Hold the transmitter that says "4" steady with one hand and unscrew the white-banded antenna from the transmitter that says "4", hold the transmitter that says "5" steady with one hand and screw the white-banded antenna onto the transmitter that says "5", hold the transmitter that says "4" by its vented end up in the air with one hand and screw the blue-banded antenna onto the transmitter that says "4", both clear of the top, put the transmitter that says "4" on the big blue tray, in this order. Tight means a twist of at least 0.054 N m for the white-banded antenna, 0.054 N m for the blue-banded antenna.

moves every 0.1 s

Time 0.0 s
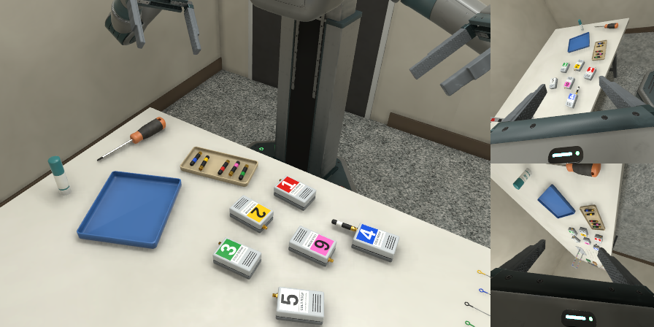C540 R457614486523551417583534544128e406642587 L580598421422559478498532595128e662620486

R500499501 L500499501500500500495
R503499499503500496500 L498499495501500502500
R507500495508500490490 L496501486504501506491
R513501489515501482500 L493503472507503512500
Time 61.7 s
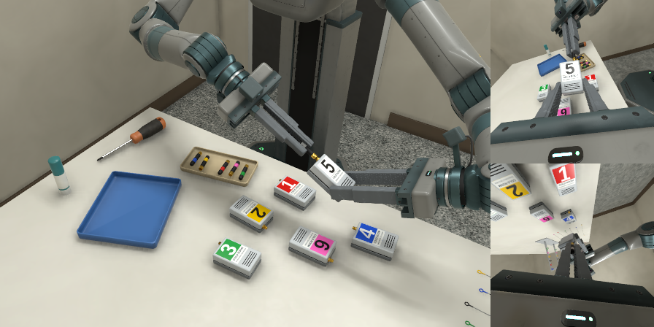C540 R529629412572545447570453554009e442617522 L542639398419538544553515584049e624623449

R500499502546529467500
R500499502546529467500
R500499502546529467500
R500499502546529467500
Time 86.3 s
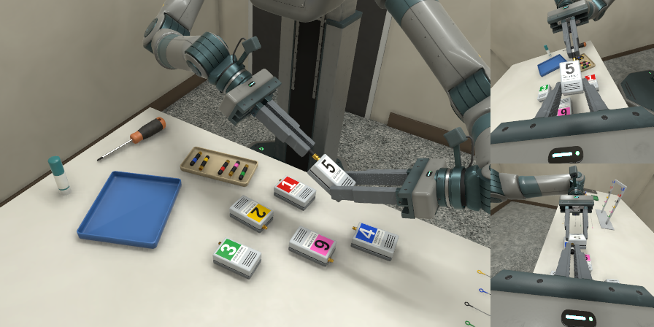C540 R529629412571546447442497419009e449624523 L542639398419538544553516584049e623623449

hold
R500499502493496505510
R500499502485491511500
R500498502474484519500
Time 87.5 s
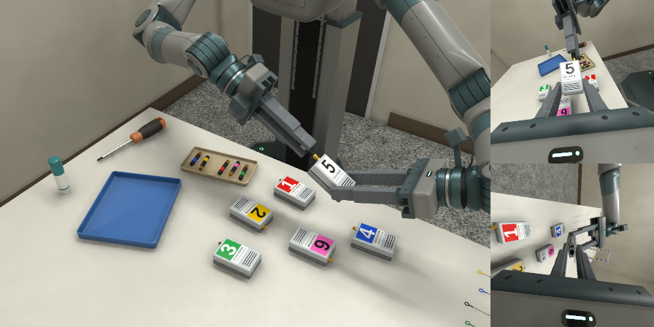C540 R529629412571546447534411470019e443618522 L542639398419538544552516584049e623623449

R499499501474484518500
R500499502485491511500
R500499502493496505500
hold
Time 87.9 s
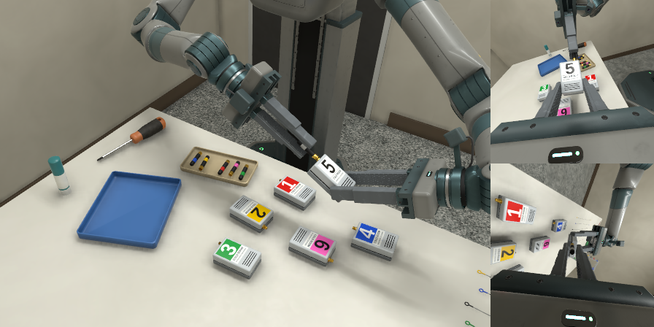C540 R529629412571545447548413490019e443617522 L542639398419538544552516584049e623623449

hold
hold
R500498502500500500481
hold
hold
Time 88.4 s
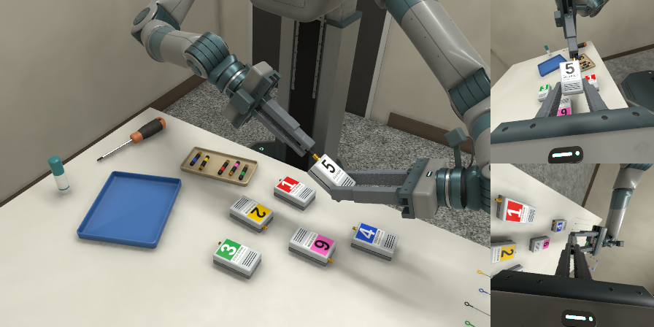C540 R529629412571545447548413490009e443617522 L542639398419538544552516584049e623623449

R500499501
R500499501501500499500
R500499501506504495500
R500499502512508491500e506505500
R500498502521514485500
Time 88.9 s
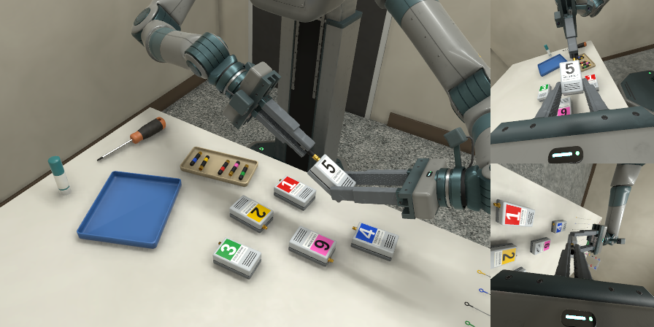C540 R529629412571545447544412483009e443618522 L542639398419538544552515584049e623623449

R500498502528518480500
R500499501532520476500
R500499502533521475500
R500499502532521476500
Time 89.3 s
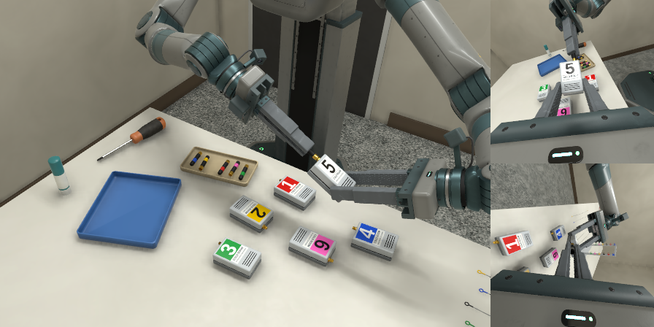C540 R529629412571546447516415449009e445620522 L542639398419538544553515584049e623623449

R500498502531520477500
R500499502529519478500
R500499501527517479500
R500499501525516481500
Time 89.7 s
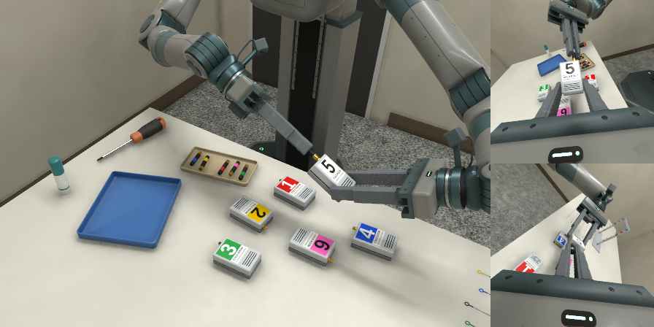C540 R529629412571545447475445420009e446622523 L542639398419538544553515584049e623623449

R500498501524515483500
R500498502522514484500
R500498502521513485500
R500499502519512485500
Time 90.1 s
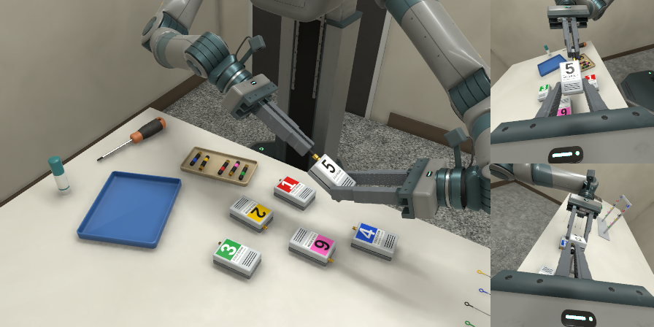C540 R529629412571546447452476415009e448623523 L542639398419538544553516584049e623623449

R500499502518511487500
R500499502512508491500
hold
hold
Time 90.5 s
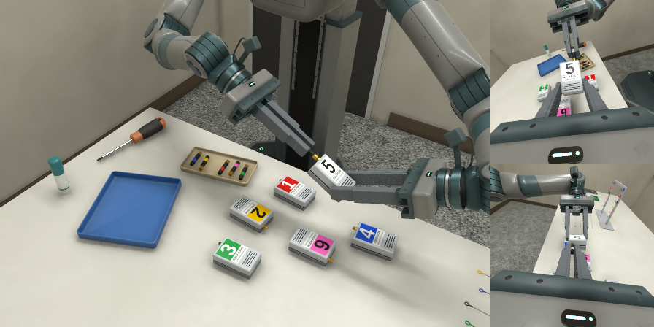C540 R529629412571546447442496419009e449624523 L542639398419538544553515583049e623623449

hold
R500499501500500500510
hold
hold
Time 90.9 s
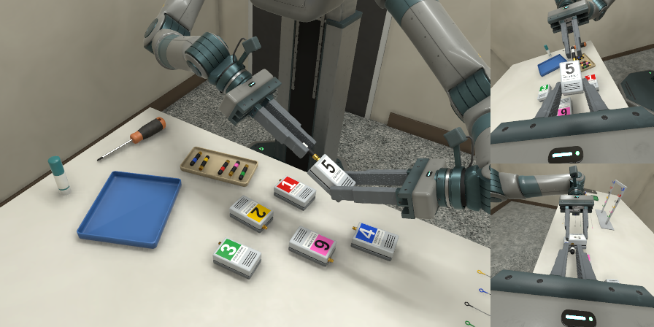C540 R529629412571546447442496419019e449624523 L542639398419538544552516584049e623623449

R500498502
R499497503499499500500
R493494507494496504500
R486490512488492509500 L499498500500500499500
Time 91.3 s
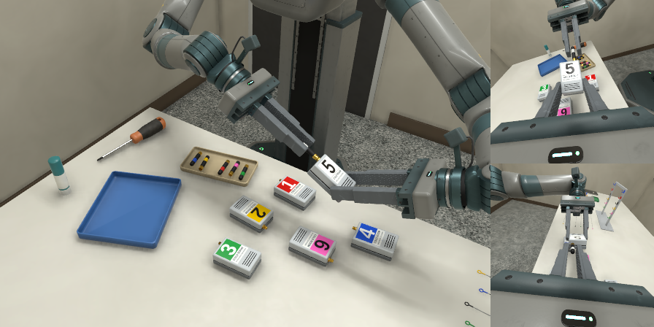C540 R528628413572545447444491417019e448624523 L542639398419538544552516584049e623623449

R480487516479487516500 L496500491501497496500
R479485517472483520500 L491501480501493491500
R484489514467479524500 L485504462501488485500
R490493509465478525500 L481506449501484480500
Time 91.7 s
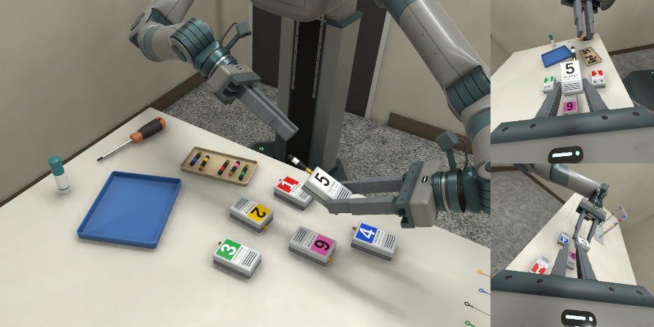C540 R521624418571545446470451418019e439622526 L538640389420547537546508588049e620620445

R495496505464477526500 L479508440500482478500
R496497503464477526500 L479508436499481478500
R497496504464477527500 L479507437497481480500
R497496505464477527500 L480506441496482481500
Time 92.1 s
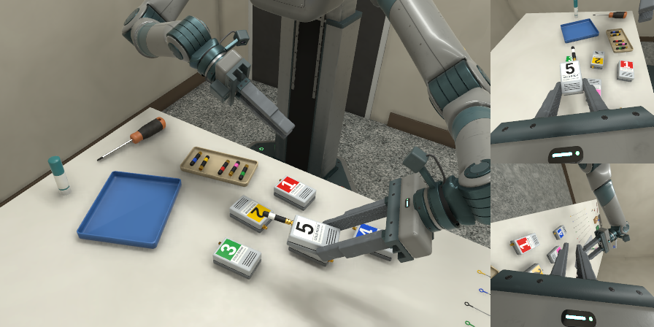C540 R520623419571546447513417446019e436619527 L530644366429567521527499596049e604611435

R497496505464477527500 L484504452495485485500
R497497504464477526500 L488502465496489489500
R497497504465478525500 L494501480497494493500
R498497504467479523500
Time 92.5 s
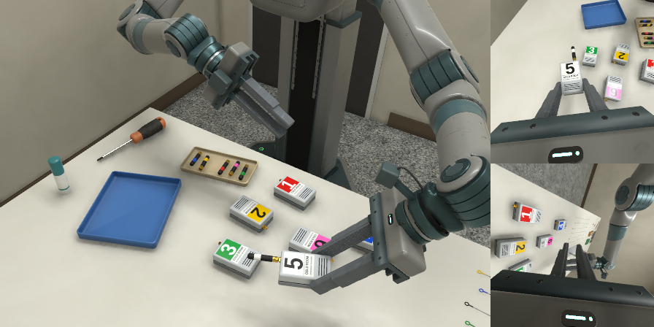C540 R519623420572545447550414493019e433617527 L527645354436576510515500599049e592603430

R498497503474484519500
R499498503481488514500
R499498502489493508500
hold
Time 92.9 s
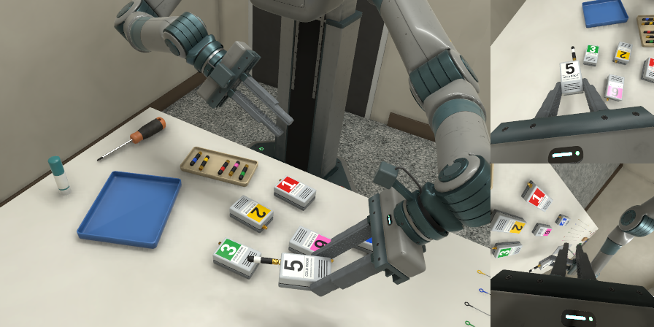C540 R518622420572545447562424520019e431616528 L527645354437577509515500599049e591603430

hold
hold
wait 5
L500507503
L500518503
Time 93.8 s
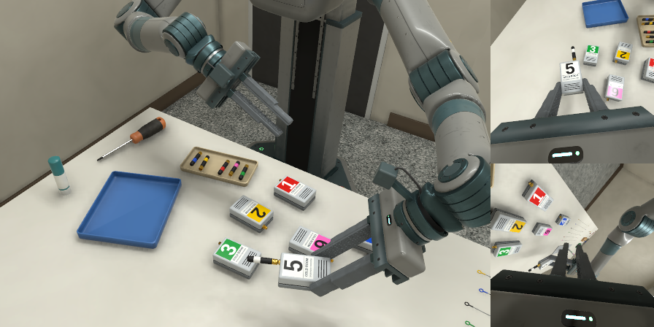C540 R518622420572545447562424520019e431616528 L526646354437577509515500599049e591603430

L500531503
L500539502
L500542502
L500539502
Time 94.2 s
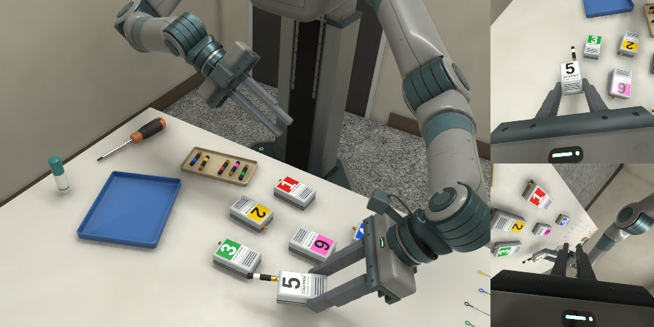C540 R518622420572545447562424520019e431616528 L526659354437577510515500599049e589607431

L500530502
L501520503
L500510503
L500503503499500500521
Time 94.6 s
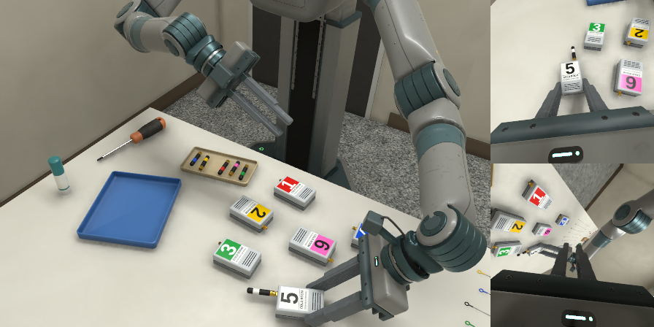C540 R518622420572545447562424520019e431616528 L526668354437577510515500599049e586610431

hold
L501498503500500500500
hold
hold
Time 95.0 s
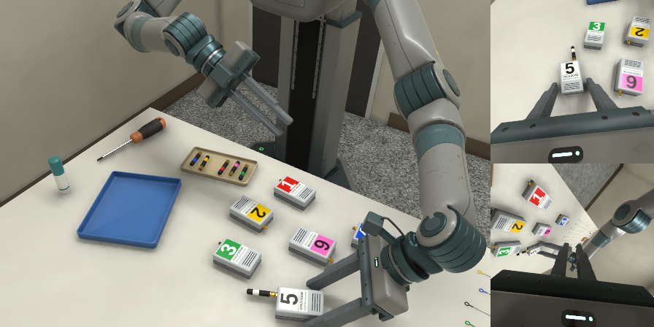C540 R518622420572545447562424520019e431616528 L526669354436577509515500599070e586610431

hold
R494502507503500503500 L501488503
R487506512508499506500 L504476504
R476512518513498510500 L511463508499502501500e520492499
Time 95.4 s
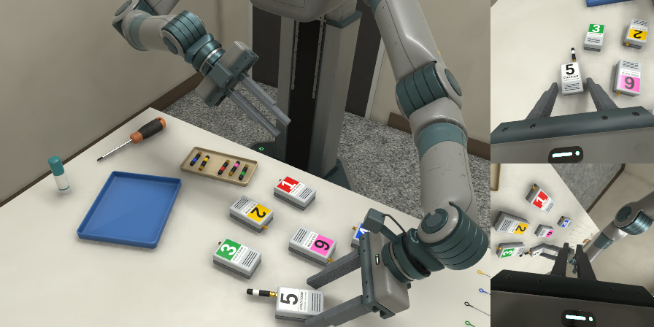C540 R516624421570549449565426517019e430614528 L527666354437577510515500599070e588610431

R470517522518498513504 L519459513500504502500e527490502
R465521525521498515500 L532469523500508503500
R462523527523498516504 L541483533501511504500
R460522527523499516500 L548495539501512506500
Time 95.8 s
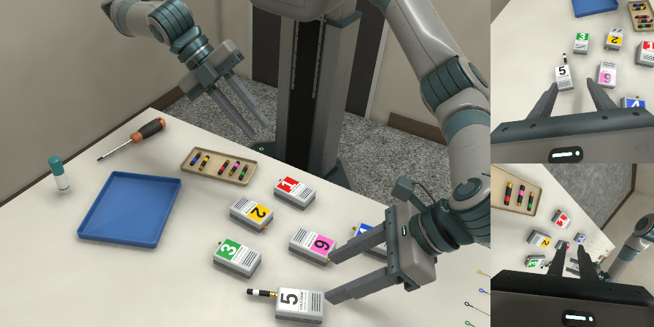C540 R505631429561571465576435502027e425603527 L537655360436575514523501597070e601609434

R460522528524501517500 L550498541502513506505
R460521528524502518500 L551499541502512507500
R459520528524503518505 L549498541503512507500
R459520528523504519500 L548499539503511506500
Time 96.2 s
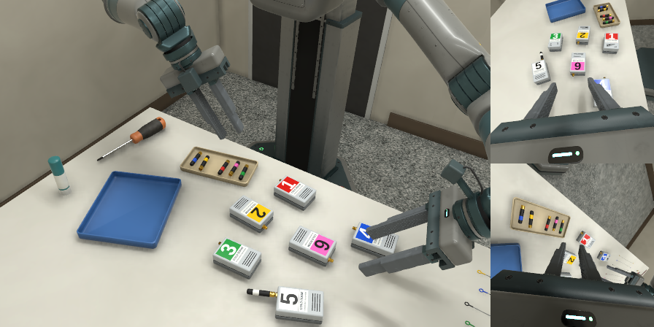C540 R491639439544589488587454484032e425593524 L555655374433570525536502593075e619612441

R458519528523506520500 L545498537504510505500
R459520528523507520500 L537498530503507504500
R459520527522508520500 L527499522503505503500
R465528524518507518500 L515499514502503502500
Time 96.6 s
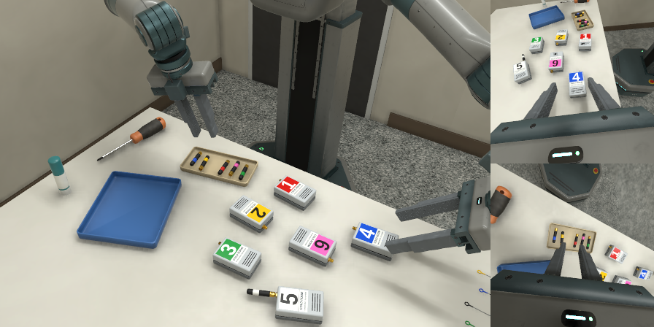C540 R478646447525596509593479469032e429586520 L567654384432566533544501590075e629611446

R473536519514505515500 L506499507
R484537512509503509500
R493529506
R497516503
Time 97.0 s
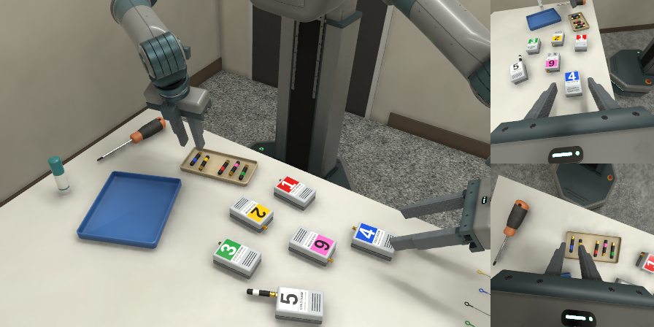C540 R469659453511596524592499461032e433589518 L570655385432564535546500589075e630611447

R500506502499500501500
hold
hold
hold
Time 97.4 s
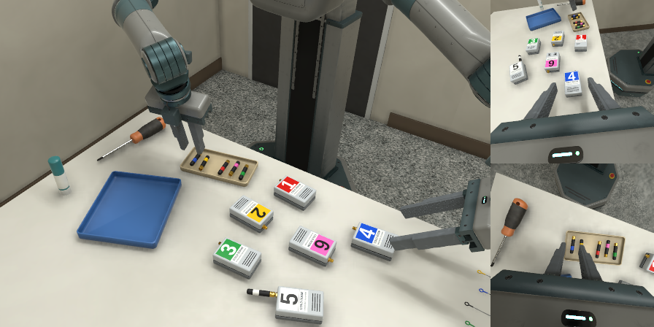C540 R469661453510597524592500461032e433590518 L570655386432564535546500589075e630611447

hold
hold
R500507502500500500481 L497506504
R501514502 L495515506
R501519502 L492526507
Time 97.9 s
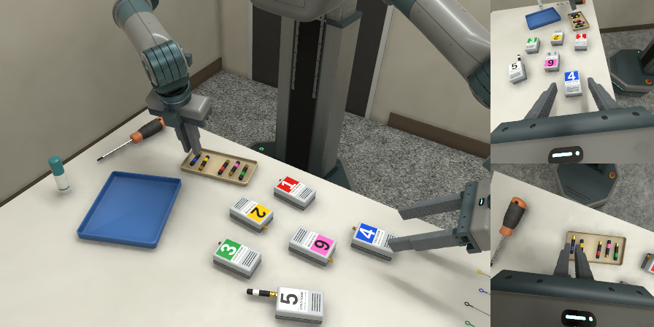C540 R469663453510597524592500461013e434592518 L569657386432564535546500589075e629612447

R500517501 L491530506
R500514501 L491527505e491511500
R500510501 L493521505
R500505501 L497511503
